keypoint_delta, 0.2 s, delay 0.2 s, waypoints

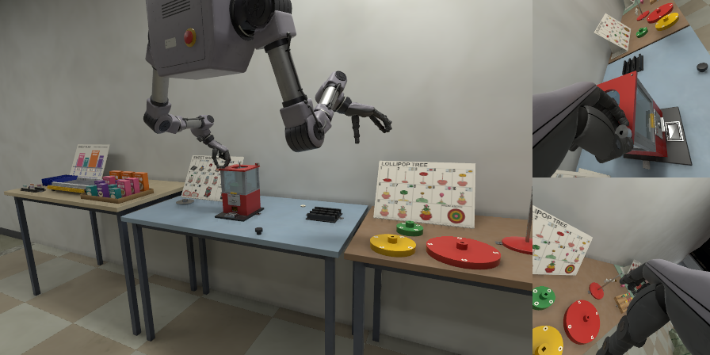R 387 90 1182, 34 92 -20, 94 -31 17, 96, tips 15 -12 123, 26 105 124, 5 106 125, -16 106 122, -40 102 103. L -246 255 1642, -2 100 1, -100 -2 -4, 16, tips 15 -31 124, 22 -61 124, 5 -62 124, -12 -43 56, -28 -39 51. Base. Camera 524, -1 20 98, 100 4 0

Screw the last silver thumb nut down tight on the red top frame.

R501499500t500500500 L498500502525500517480499482t501477492i499511497m500509496r500501501l500500500 B500500500
